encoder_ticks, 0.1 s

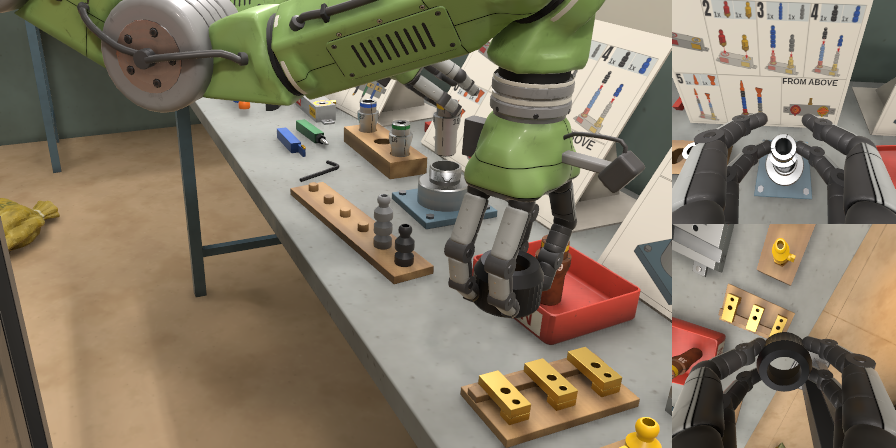R joints 39 -24 76 58 124 143 -121, 382 -439 148, -1 0 -100, -89 -45 0, 38, tips 18 -27 145, 18 27 146, -18 28 146, -18 -27 146. L joints -34 -30 66 66 127 70 -68, 572 7 178, 80 3 -60, 3 -100 0, 37, tips 18 27 146, 18 -26 146, -18 -20 147, -18 20 147. Torso joints 832. Base. Camera 63 -880 456, 31 84 -43, 94 -35 0
2487,1777,2910,2711,3456,3674,668,38,18,-27,145,18,27,146,-18,28,146,-18,-27,146,1659,1704,2804,2801,3498,2847,1279,37,18,27,146,18,-26,146,-18,-20,147,-18,20,147,832,0,0,2048

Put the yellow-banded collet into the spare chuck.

2487,1774,2913,2711,3455,3676,667,23,18,4,132,22,-17,123,-14,-17,122,-14,17,124,1655,1712,2788,2793,3498,2829,1296,38,18,27,146,18,-27,146,-18,-3,140,-18,3,140,833,0,0,2048
